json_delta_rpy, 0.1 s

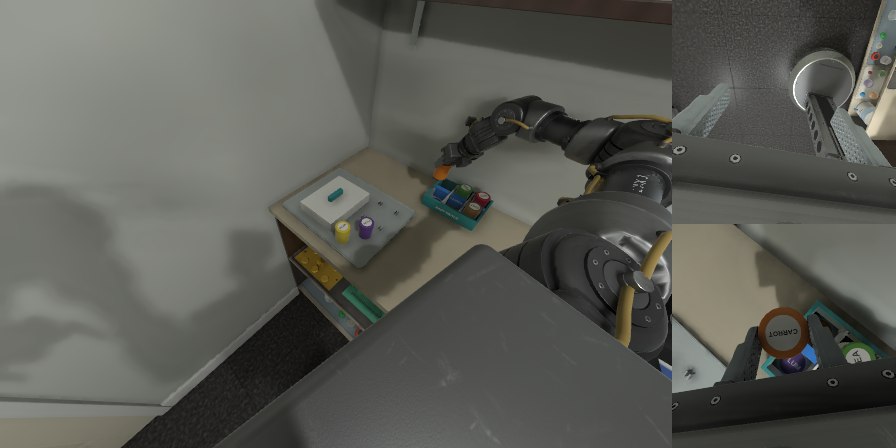R 461 -761 153, 49 -26 -83, -46 -89 0, 49. L 305 391 368, 0 0 -100, 0 -100 0, 110. Base. Head -34 50. Camera 114 -44 634, 53 -36 -77, -56 -83 0

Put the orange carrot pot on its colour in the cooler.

{"right": {"position": {"x": -6.2, "y": -10.3, "z": -2.1}, "grip": 0.41}}
